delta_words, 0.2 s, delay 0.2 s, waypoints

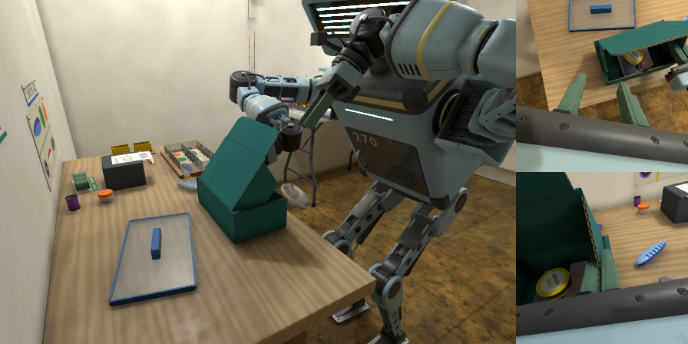R -81 295 740, -84 24 -49, -51 -1 86, 2. L 101 142 593, -59 78 -20, -6 20 98, 45. Base. Camera 390, 0 39 92, 100 1 0

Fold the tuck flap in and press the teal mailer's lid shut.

R left 1 tipaway 0 close 2 L left 63 up 32 near 17 tipnear 7 cw 21 tipright 12 B501500500
